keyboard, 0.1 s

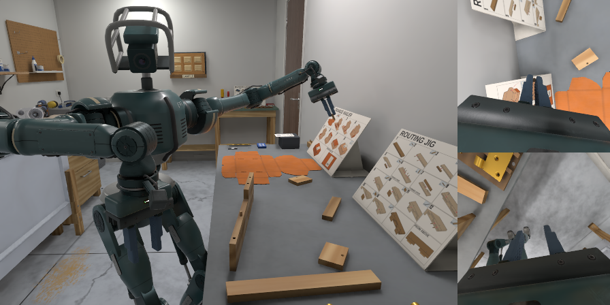R -163 323 484, -1 100 -1, -65 -1 -76, 40. L 431 180 1237, 32 87 -38, -83 45 32, 6. Base. Camera 472, 0 27 96, 100 2 0

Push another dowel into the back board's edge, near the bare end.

L> a9 r1 s22 i3 e8 l4 x6
